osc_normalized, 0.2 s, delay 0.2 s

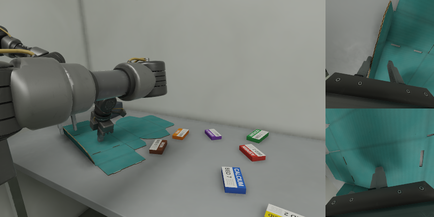R 567 11 16, 17 37 -91, -35 -84 -41, 0. L 522 143 57, 2 -3 -100, 92 -40 3, 45. Base. Camera -77 -608 403, 86 42 -29, 43 -90 -4

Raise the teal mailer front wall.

[0.000, 0.000, 0.000, 0.000, 0.000, 0.000, 0.98, 0.000, 0.000, 0.000, 0.000, 0.000, 0.000, 0.18, 0.000, 0.000, 0.000]
